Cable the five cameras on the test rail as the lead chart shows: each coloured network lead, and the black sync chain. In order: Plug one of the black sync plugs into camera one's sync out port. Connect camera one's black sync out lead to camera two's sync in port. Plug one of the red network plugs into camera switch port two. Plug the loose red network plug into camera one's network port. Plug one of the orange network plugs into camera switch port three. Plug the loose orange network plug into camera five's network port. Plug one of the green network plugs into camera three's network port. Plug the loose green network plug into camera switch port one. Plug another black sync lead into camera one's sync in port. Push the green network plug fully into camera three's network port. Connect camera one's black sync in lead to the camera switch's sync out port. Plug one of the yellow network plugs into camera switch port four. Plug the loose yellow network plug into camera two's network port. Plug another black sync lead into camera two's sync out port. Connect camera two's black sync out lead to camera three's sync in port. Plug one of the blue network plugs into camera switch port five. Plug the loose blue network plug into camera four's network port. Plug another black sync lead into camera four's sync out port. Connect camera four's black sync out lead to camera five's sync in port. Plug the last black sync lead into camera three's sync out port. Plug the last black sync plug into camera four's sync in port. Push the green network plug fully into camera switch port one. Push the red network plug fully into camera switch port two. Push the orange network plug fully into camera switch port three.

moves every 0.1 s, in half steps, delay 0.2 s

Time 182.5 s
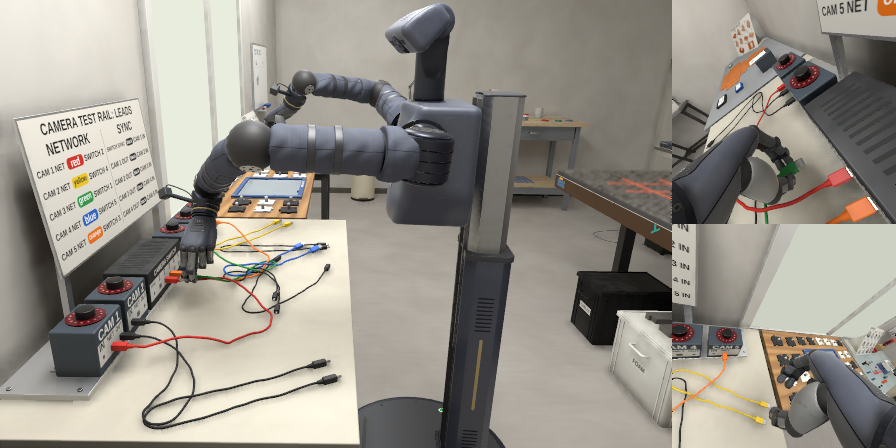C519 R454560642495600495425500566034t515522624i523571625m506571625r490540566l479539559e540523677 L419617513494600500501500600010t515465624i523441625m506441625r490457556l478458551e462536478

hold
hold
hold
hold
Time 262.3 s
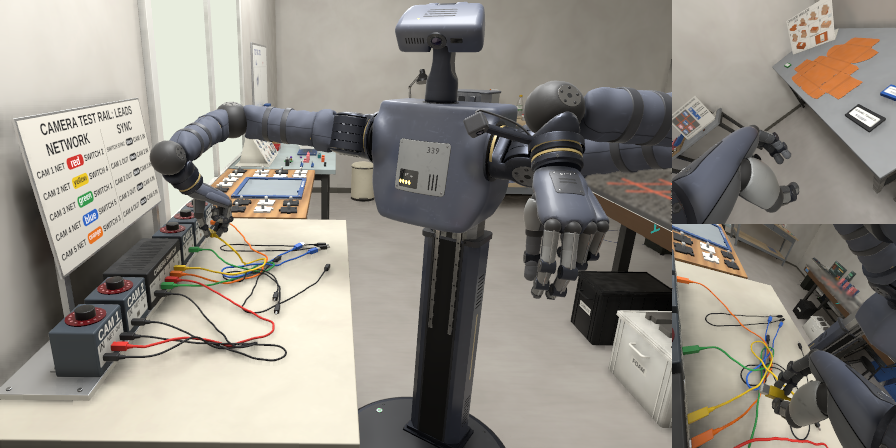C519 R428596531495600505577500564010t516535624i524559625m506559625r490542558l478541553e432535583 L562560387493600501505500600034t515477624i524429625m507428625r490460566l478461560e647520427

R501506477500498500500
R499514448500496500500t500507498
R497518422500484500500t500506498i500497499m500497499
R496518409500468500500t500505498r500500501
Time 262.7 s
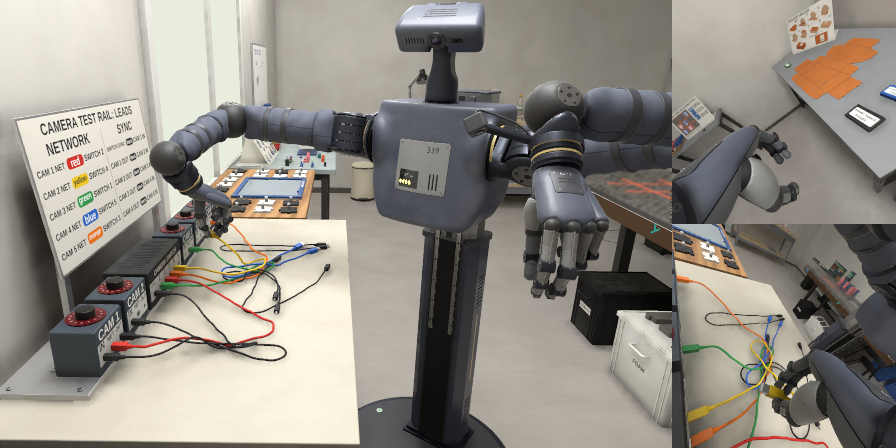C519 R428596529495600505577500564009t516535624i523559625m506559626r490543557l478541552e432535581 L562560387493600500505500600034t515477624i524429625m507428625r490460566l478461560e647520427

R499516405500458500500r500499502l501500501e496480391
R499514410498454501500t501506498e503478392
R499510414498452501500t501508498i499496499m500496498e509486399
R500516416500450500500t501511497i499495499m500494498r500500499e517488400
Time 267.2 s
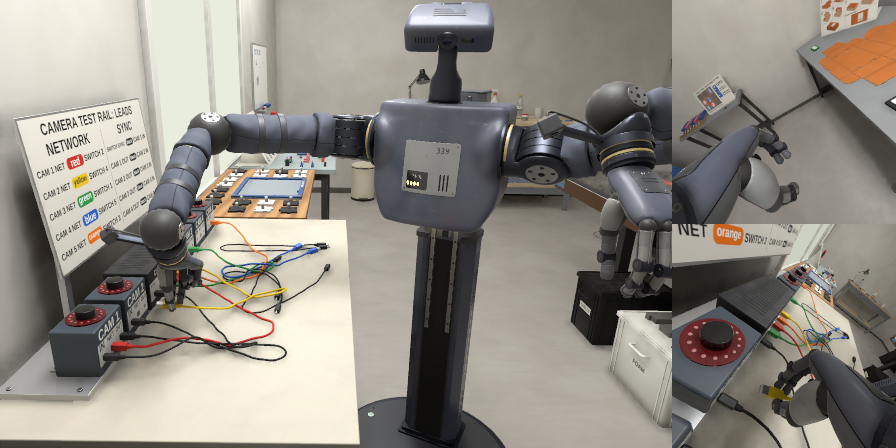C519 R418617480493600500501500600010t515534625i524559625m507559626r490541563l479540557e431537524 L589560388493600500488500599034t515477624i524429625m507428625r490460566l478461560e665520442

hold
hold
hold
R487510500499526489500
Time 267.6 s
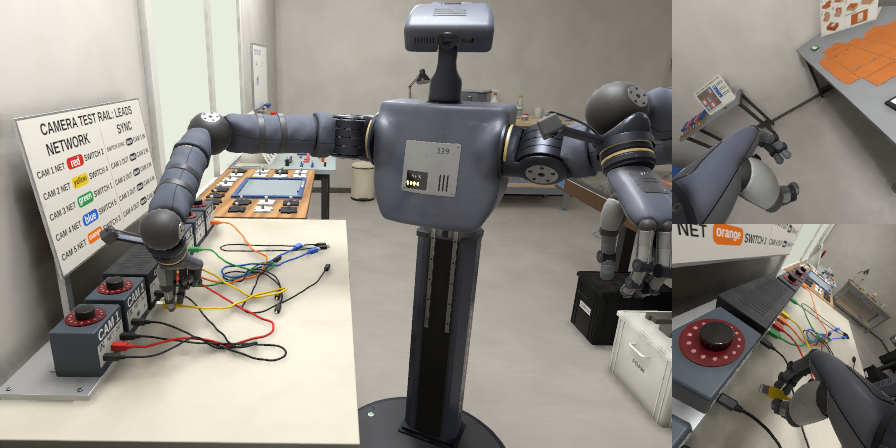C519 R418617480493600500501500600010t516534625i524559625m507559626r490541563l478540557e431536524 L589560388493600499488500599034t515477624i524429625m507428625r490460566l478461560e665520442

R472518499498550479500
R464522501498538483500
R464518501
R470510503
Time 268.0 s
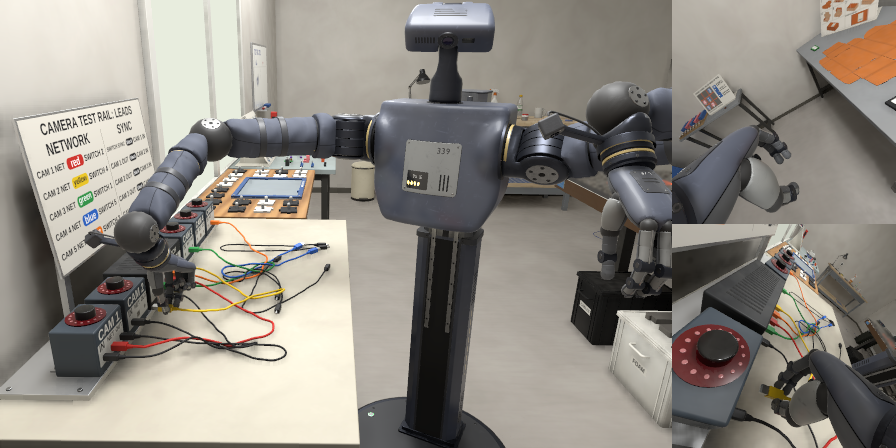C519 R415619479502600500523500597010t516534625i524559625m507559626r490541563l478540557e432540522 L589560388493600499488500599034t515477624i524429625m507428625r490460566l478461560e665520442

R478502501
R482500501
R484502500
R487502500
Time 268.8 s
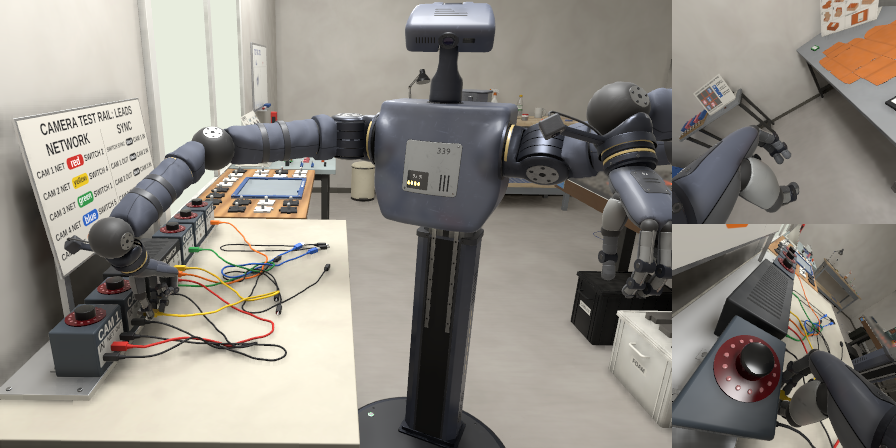C519 R407621479504600499524500597011t515534625i524559625m506560626r490541563l478540557e433544519 L589560388493600499488500599034t515477624i524429625m507428625r490460566l478461560e665520442

Rr500500499
Rt502505499
Ri500499500
R504498498m499494498r500500499l500500499
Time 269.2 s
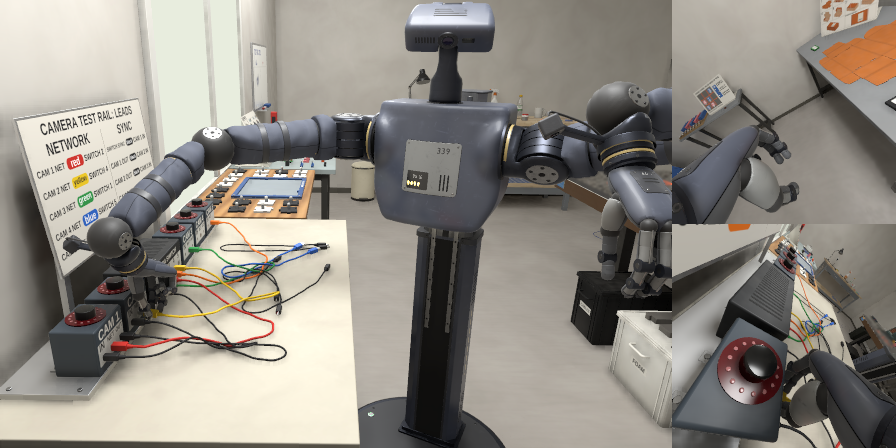C519 R406622480503600499525500597012t514533625i524558625m507561627r490541563l479540557e433544519 L589560388493600499488500599034t515477624i524429625m507428625r490460566l478461560e665520442

R512498498m499495498
R521498500
R528498501t500505499m500497499
R530496500r500500501l500500501
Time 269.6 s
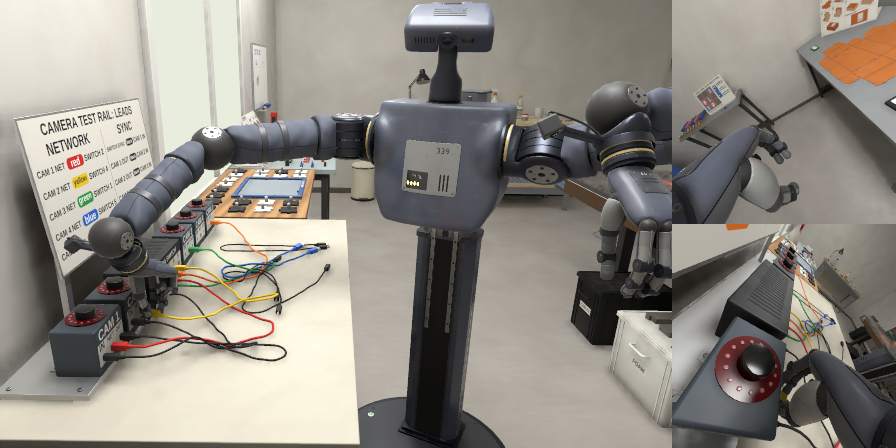C519 R408621479503600499524500597011t516533625i524559626m506559626r490541562l479540556e433544519 L589560388493600499488500599034t515477624i524429625m507428625r490460566l478461560e665520442

R528494501t500504499i500499500
R521496500r500500502l500500502
R509498500
hold
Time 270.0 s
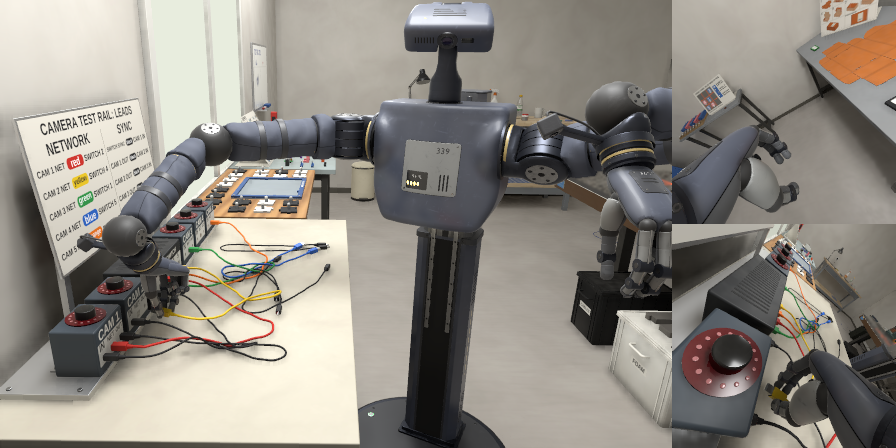C519 R413621480503600499524500597012t516533625i524559626m506560626r490541563l479540557e432542522 L589560388493600499488500599034t515477624i524429625m507428625r490460566l478461560e665520442

hold
Rm500498499r500500501
R494502501502490499500
R478506501504466498500
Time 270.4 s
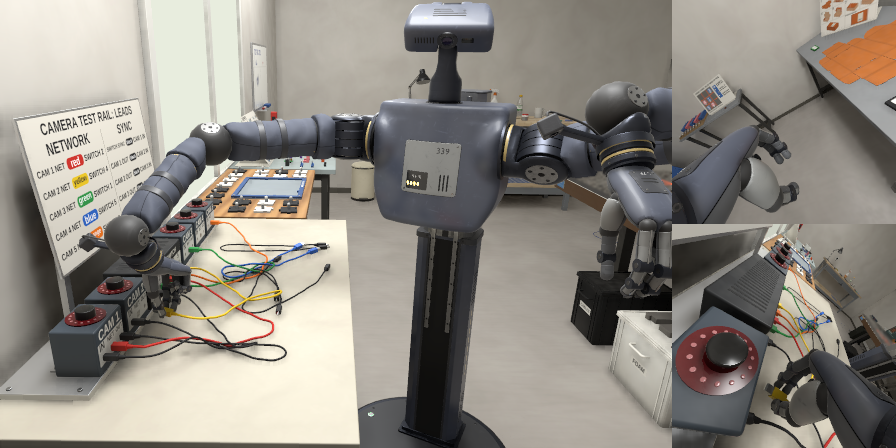C519 R414620480503600499524500597012t516533625i524559626m506560626r490541564l479540558e432542522 L589560388493600499488500599034t515477624i524429625m507428625r490460566l478461560e665520442

R469510501504458500500l500499501
R471508502503474501500
R478504501
R482500501
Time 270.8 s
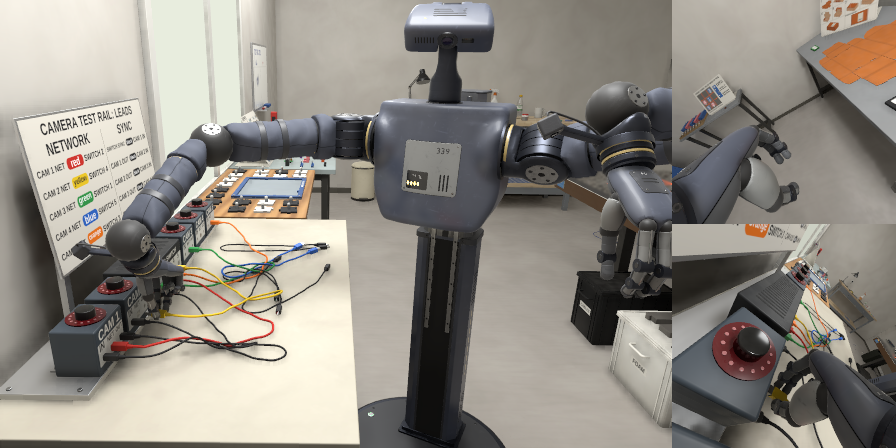C519 R409622480504600503503497600012t516533625i524559626m507560626r490541565l478539558e433542520 L589560388493600499488500599034t515477624i524429625m507428625r490460566l478461560e665520442

R485500501500500500500
R487500500t500503499
R489498501
R494498501
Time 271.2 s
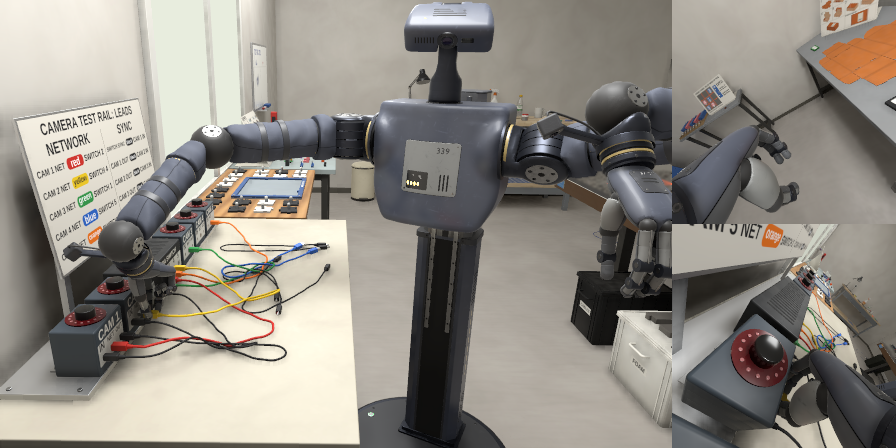C519 R406622480504600503502497600012t515533625i524559626m507560626r490541565l478539559e433543519 L589560388493600499488500599034t515477624i524429625m507428625r490460566l478461560e665520442

hold
Rt501504499
Rm500497499
hold
Rt502507498i499498499m500496498
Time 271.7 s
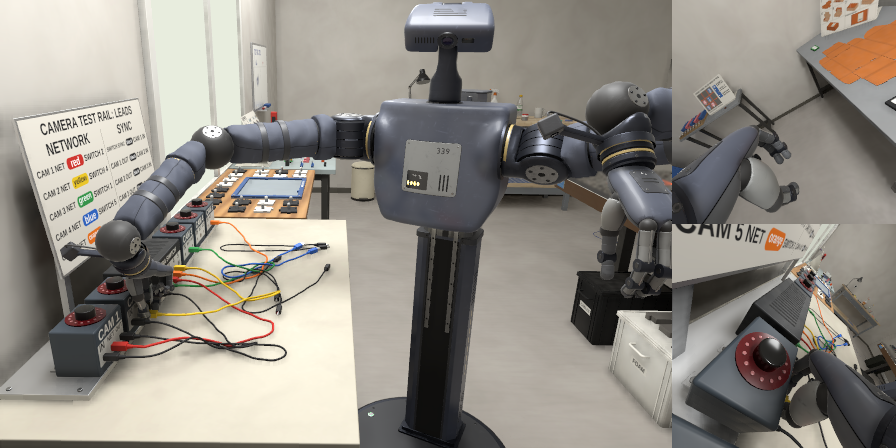C519 R405622480504600503502497600012t514532625i524559626m507560626r490541565l478539559e433543519 L589560388493600499488500599034t515477624i524429625m507428625r490460566l478461560e665520442

R496500500t503518494i498492497m499491496r500500499l501501499
R490500499500502500500t505531487i497486494m499485492r500500497l501501497
R486500499t507540480i497481492m498480489
R484500500r500500497
R481502499m497479489r500500497l500500498
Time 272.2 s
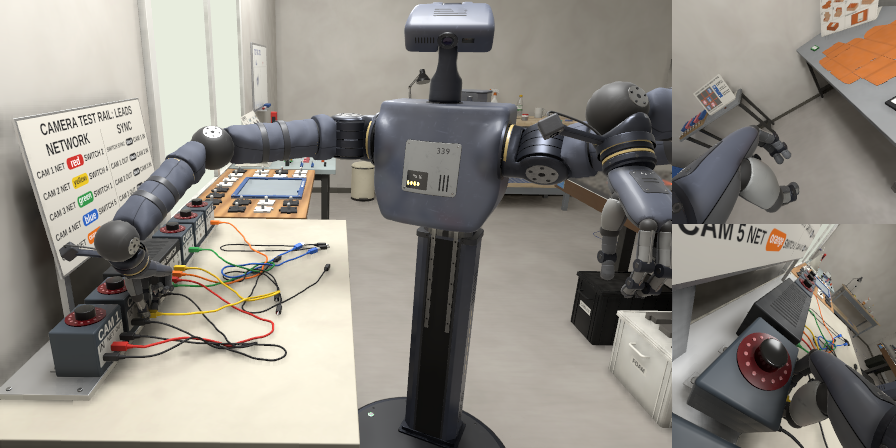C519 R404622480504600503502497600009t514534624i523558625m507559626r490541564l479539558e434544518 L589560388493600499488500599034t515477624i524429625m507428625r490460566l478461560e665520442

R476502497t506538480m495481490l500500498
R475502495500500500500r500500497l500501498
R473504496
Rr500501497l500501498
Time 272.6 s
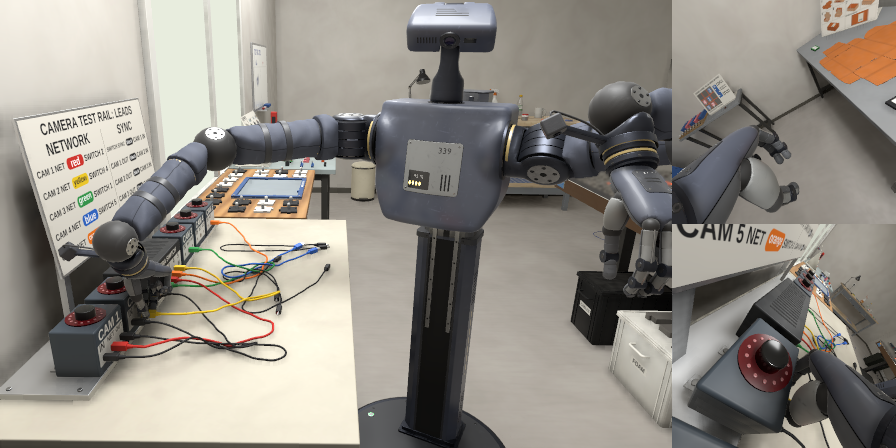C519 R404622480503600503504497600008t514536624i525557625m509559626r490541560l479540555e434545517 L590560389493600499488500599034t515477624i524429625m507428625r490460566l478461560e665520442

hold
hold
R474504494498500496500r499501499l500501499
R473504492498504496500
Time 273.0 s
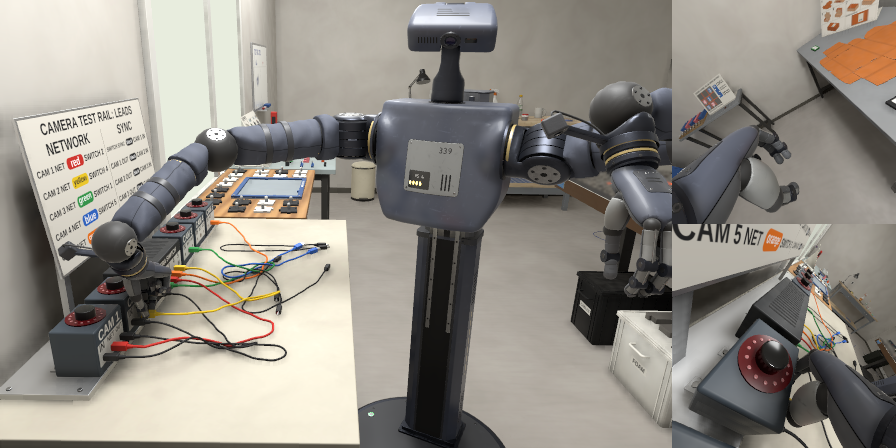C519 R404622480502600503506497600008t513536624i525558625m510560626r490541557l478541552e435545516 L590560389493600499488500599034t515477624i524429625m507428625r490460566l478461560e665520442

R474502494
R474500498501498497500
R476500502
R474504503
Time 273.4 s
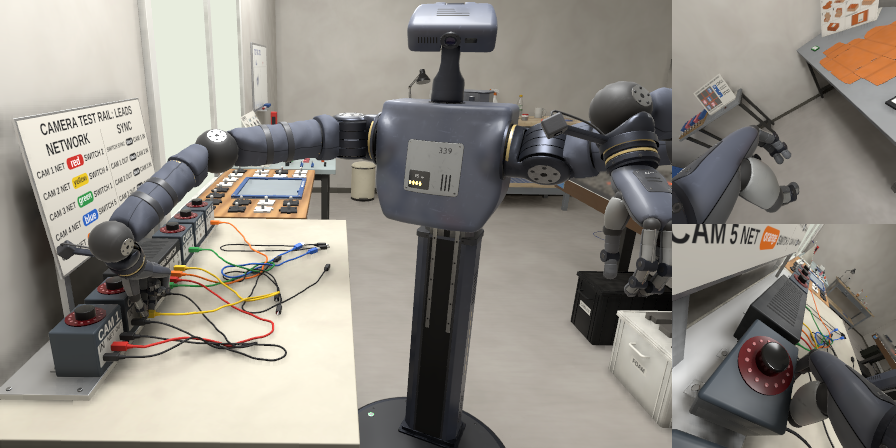C519 R403622480503600503510497600008t513536624i525558625m510560626r490542556l478542551e435546516 L590560389493600499488500599034t515477624i524429625m507428625r490460566l478461560e665520442

R475506500
R476506497
R475504495498496496500
hold
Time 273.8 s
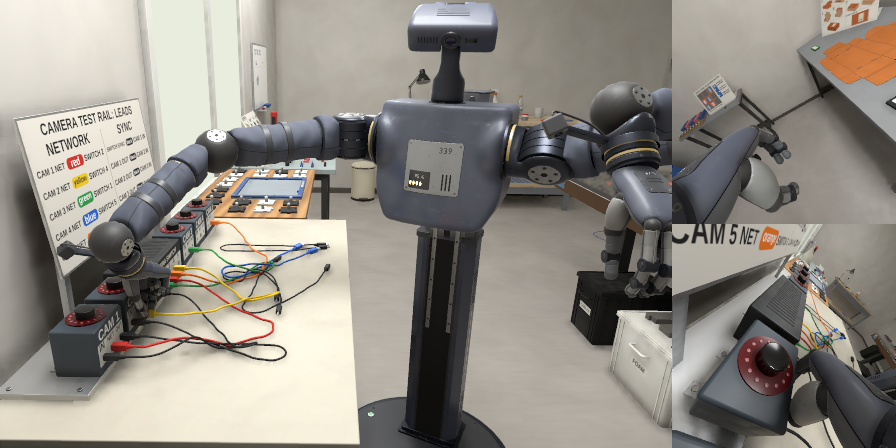C519 R403622480502600503510497599008t512536624i525558625m510560626r490542556l478542551e435546516 L590560388493600499488500599034t515477624i524429625m507428625r490460566l478461560e665520442

R475502495
hold
hold
R487500500t504520492i497490496m497489495
R497498504t500499500i500499500m500499500
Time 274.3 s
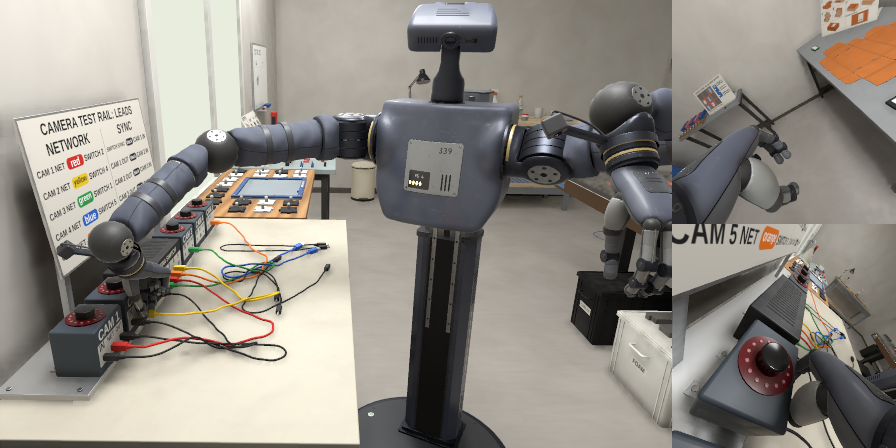C519 R403622480502600503510497599008t512537624i525558625m510560626r490542556l478542551e435546516 L590560389493600499488500599034t515477624i524429625m507428625r490460566l478461560e665520442

R500494504t500499500i500502500m500501500
R502486504t500498500i501503500m501503500
R503474501t500498500i500504500m500504500
R504464500t500494500i500507500m500506499r500499502l500499501
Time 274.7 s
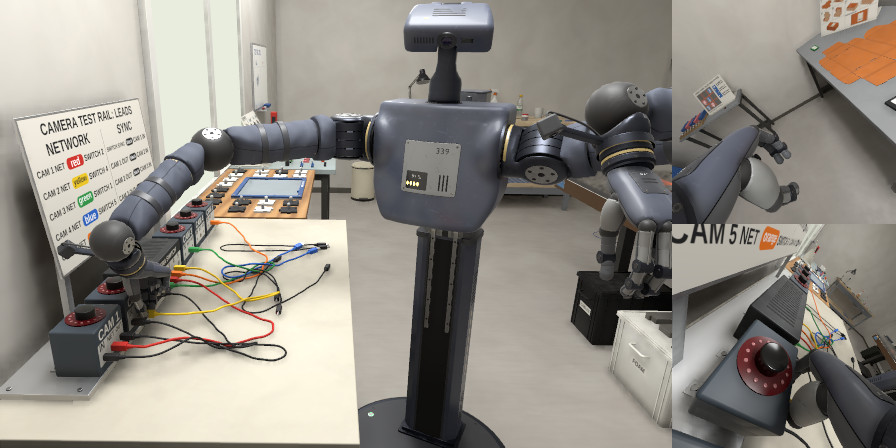C519 R403622480503600502509497600012t513534624i524559626m511562626r490542556l478542551e434544518 L588560388493600500488500599034t515477624i524429625m507428625r490460566l478461560e665520442

R516456500t501494500i500507500m497504499r501497503l501497503
R530450500t502496500i499504499m497501499r500499506l500499503e493464520
R545444499500496504500i499501500m497499500l501498504e494454526
R554446498499492510500m498499500r500500503l500499505
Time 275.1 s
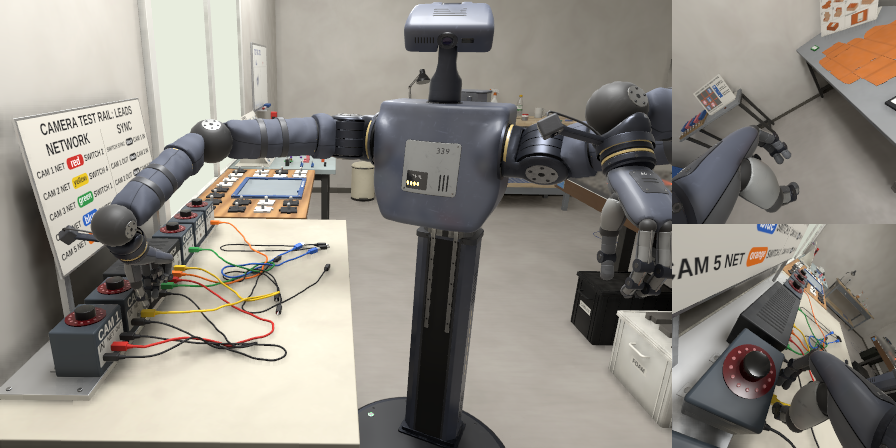C519 R406613480503600502508498600023t513528624i525566626m509567625r490540559l478540553e433540520 L588560388493600499488500599034t515477624i524429625m507428625r490460566l478461560e665520442

R540468499498490513500i500499500r500500502
R519494497498492513500i500499500r500500502l500500503
R505522497499496507500r500500502
R499536498r500500502
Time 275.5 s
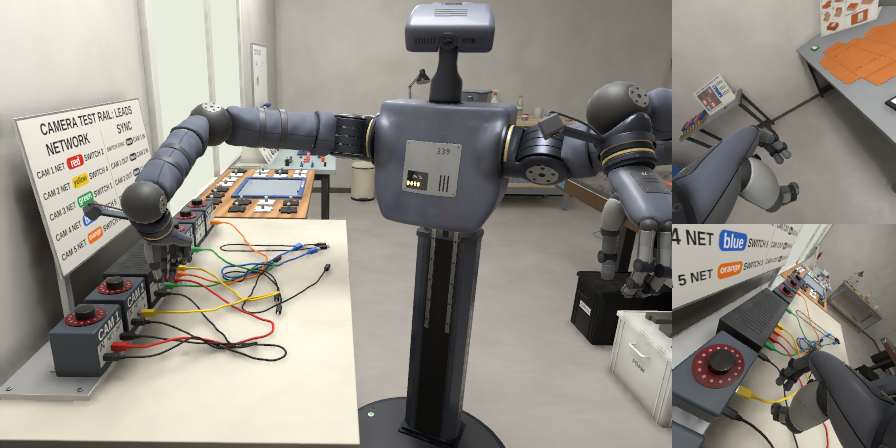C519 R415605480495600500502500600023t515528624i524566625m507566625r490540563l478539558e431532526 L589560388493600499488500599034t515477624i524429625m507428625r490460566l478461560e665520442

R500534500r500500502
R500524500
hold
hold
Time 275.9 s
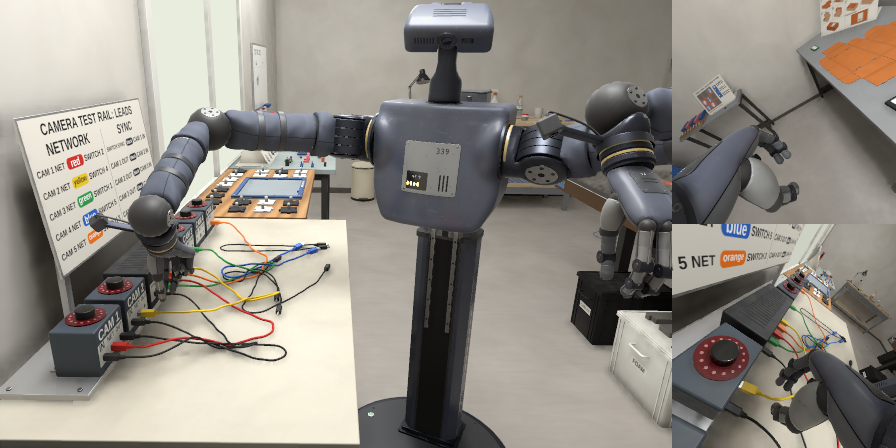C519 R415611479493600500502500600023t515528624i524566625m507566625r490540566l478539559e431534525 L588560388493600499488500599034t515477624i524429625m507428625r490460566l478461560e665520442

R500500500
hold
R496502502
R477508503t501505499i500497499m500498499r500500499
R457518505500498500500t501500500i500499500m499500500r500500501
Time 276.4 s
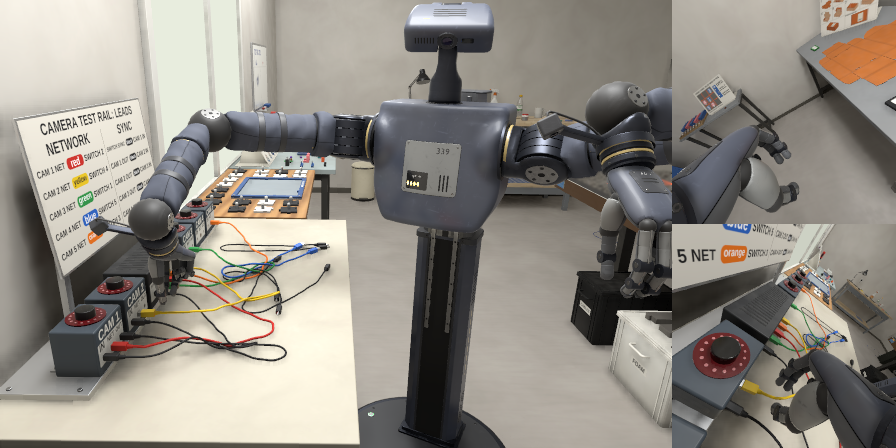C519 R415612479493600500501500600023t515528624i524566625m507566625r490540566l478539559e431535524 L589560388493600499488500599034t515477624i524429625m507428625r490460566l478461560e665520442

R456528503t501504499i500498499m500498499r500500499
R470532500t501507498i499497499m500496499r500500497l501501498
R484530500t501510497i499495498m500495498r500500497
R494526501t500509498i499496499r500500497l501501497
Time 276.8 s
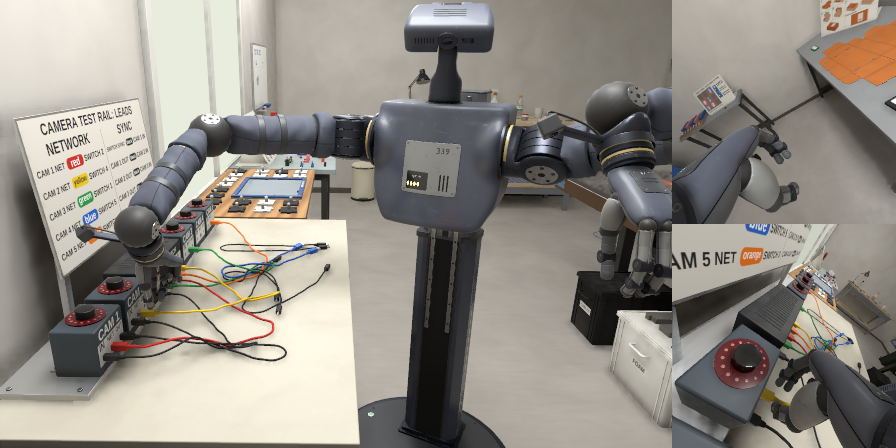C519 R407617480494600500501500600019t515530624i524564625m506565625r490540566l478539559e432537523 L588560388493600499488500599034t515477624i524429625m507428625r490460566l478461560e665520442

R498520501t499493502i501503501m500503501r500500502l500500501
R498512501i501505502m500504502r500500502
Rt499488503i501505502m500505503l500499503
R500504500r500500502
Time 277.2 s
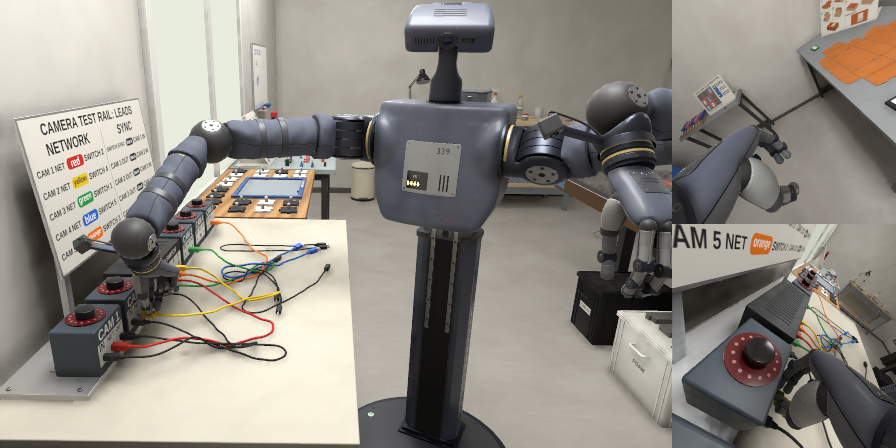C519 R406621480493600500501500600012t515536622i523562624m506563624r490540564l479540558e432541521 L589560388493600499488500599034t515477624i524429625m507428625r490460566l478461560e665520442

Rt500499500m500500501r500500501
Rt500501500m500499500
Rm500499499
Ri500499500
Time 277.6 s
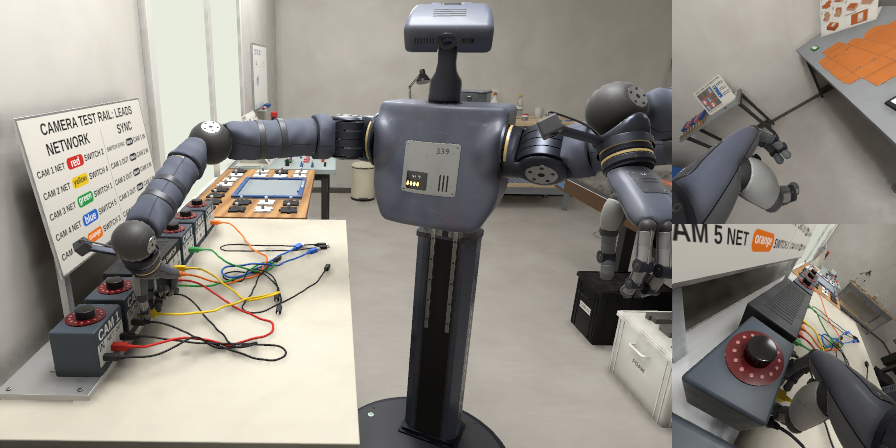C519 R406622480493600500501500600023t515528624i524565626m506566626r490540566l479539560e432541521 L589560388493600499488500599034t515477624i524429625m507428625r490460566l478461560e665520442

Rt500505500i500494500m500494500
Rm500495500
Rt500505500i500494500m500495500
Rt500504500i500494499m500500499
Rt500500499i500497500m500499500
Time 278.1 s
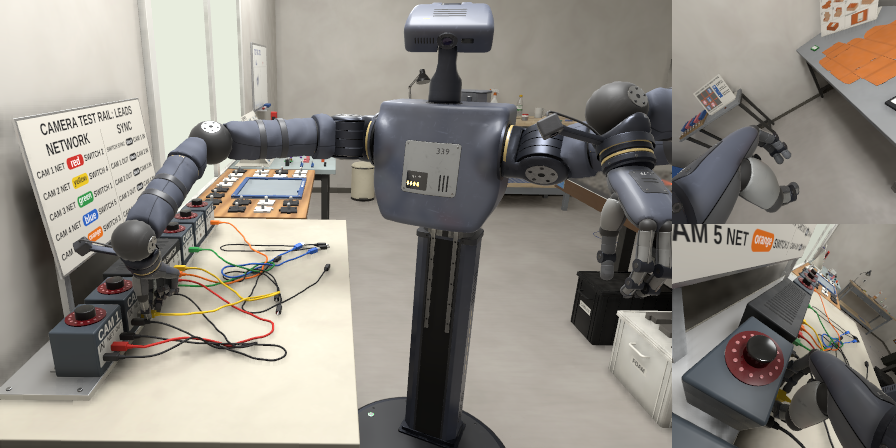C519 R406622480493600500501500600015t515532624i524561626m506561626r490540566l479539560e432541521 L589560388493600499488500599034t515477624i524429625m507428625r490460566l478461560e665520442

Rt501514495i498492497m500492496r500500499l500500499
Rt503527488i497486494m499485493r500500497l501500497
Rt505537482i496481491m499481490
Rm499483491r500500497
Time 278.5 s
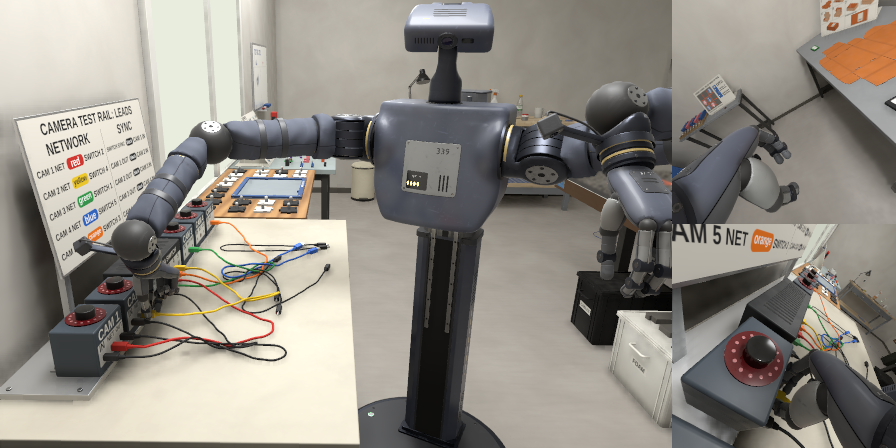C519 R406622480493600500501500600010t515534624i524558626m506559625r490540566l479539559e432541521 L589560388493600499488500599034t515477624i524429625m507428625r490460566l478461560e665520442

Rr500500497l501500497
hold
Rr500500497
Rr500500497l500500498
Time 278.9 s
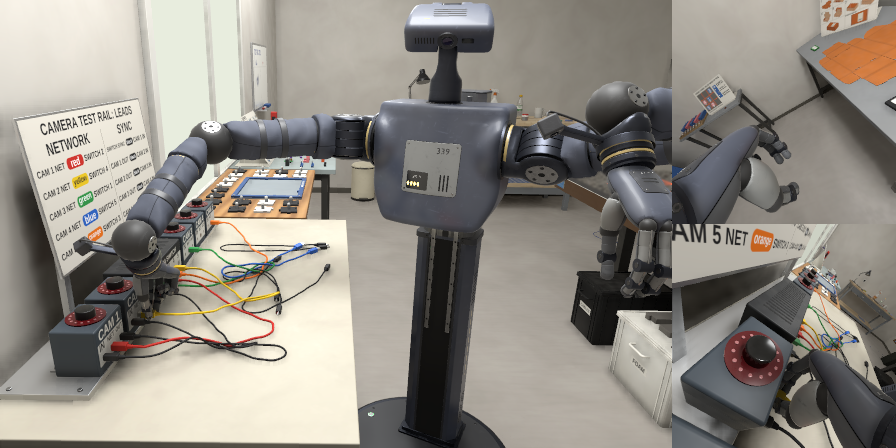C519 R406622480493600500501500600008t515535624i523558625m509559624r490540562l479539556e432541521 L589560388493600499488500599034t515477624i524429625m507428625r490460566l478461560e665520442

R496500500
R490500499500502500500
R485500497500504500500r500501498l500501498
R480502497
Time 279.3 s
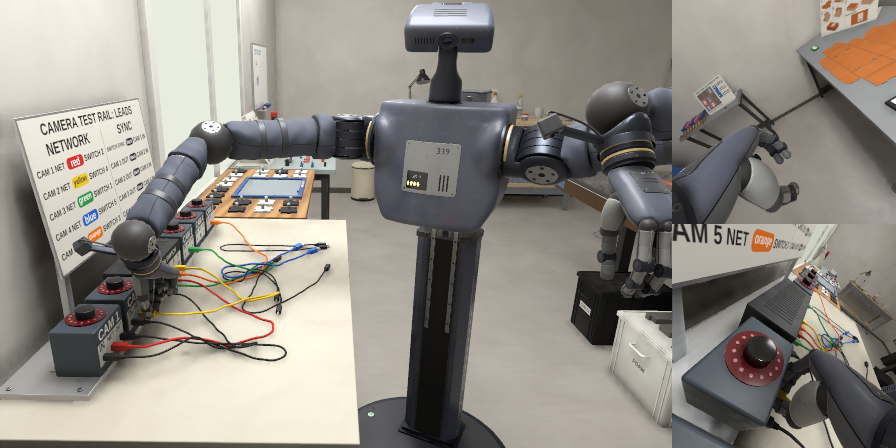C519 R405622480494600500501500600008t515535624i523558625m508559624r491540559l479539553e432541521 L589560388493600499488500599034t515477624i524429625m507428625r490460566l478461560e665520442

R478502496499502503500
R473504496499502503500t507535482m497483491r499501499l500501499
R473504496
R478504496
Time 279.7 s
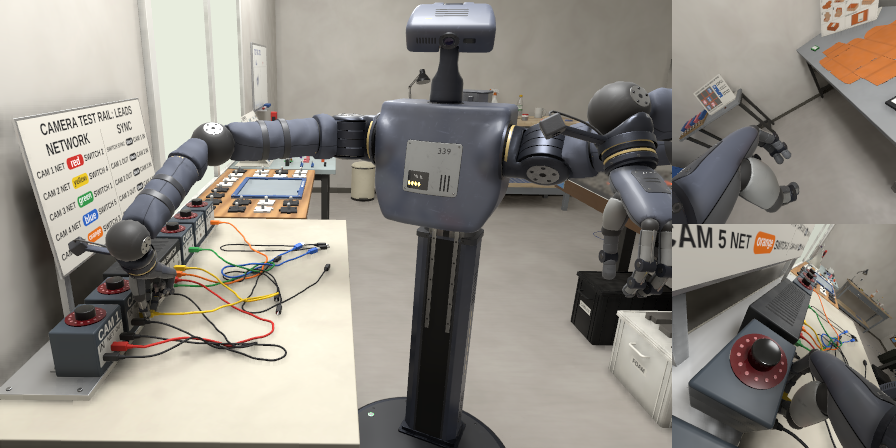C519 R403622480494600501503499600008t513535623i523558625m509559624r490541557l479540552e433542519 L589560388493600499488500599034t515477624i524429625m507428625r490460566l478461560e665520442

Rt507534482i497481491r500502499l500501500
hold
R480506497
hold
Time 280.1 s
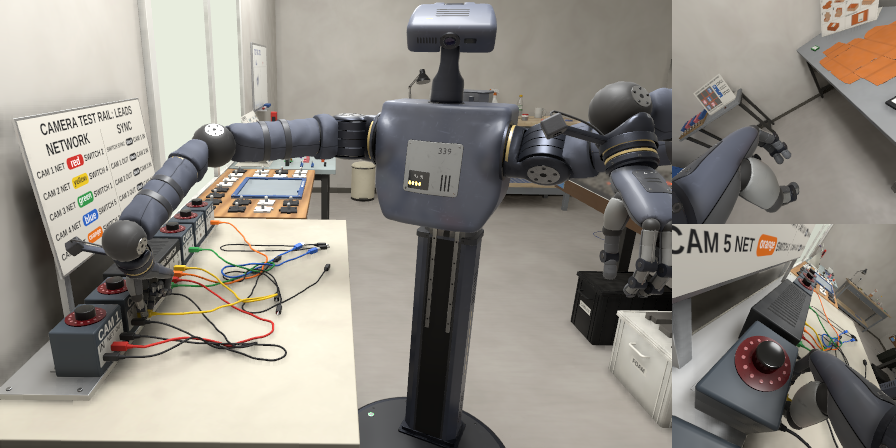C519 R403622479494600501504499600008t511536623i522558625m510559624r490542556l478541551e433543519 L590560388493600499488500599034t515477624i524429625m507428625r490460566l478461560e665520442

hold
R494502501t504518493i500490496m497491496
R504500503t500499500i500499500m500499500
R504496503t499499500i500502500m501501500
R504488503t499498500i499503500m501503500
